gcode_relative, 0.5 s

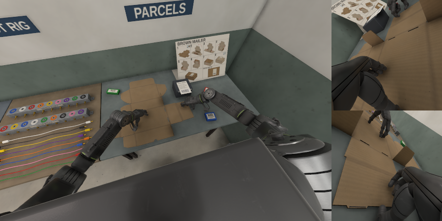R 486 -278 2, 6 11 -99, 50 86 12, 26, tips 12 12 91, 14 65 91, 5 36 62, -8 34 55, -18 32 50. L 472 42 13, 3 -2 -100, -65 76 -3, 81, tips 12 10 103, 18 -89 104, 3 -89 105, -11 -90 102, -24 -88 86. Base. Head -16 58. Camera 115 -20 662, 50 -14 -85, -27 -96 0

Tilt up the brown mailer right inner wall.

T1 G91 G1 X-0.1 Y7.9 Z30.7 A0.0 B0.0 C0.0 S23.5
T1 M100 (thumb) 2.5 1.4 -0.9
T2 G91 G1 X0.3 Y-0.1 Z-0.2 A0.0 B0.0 C0.0 S71.8
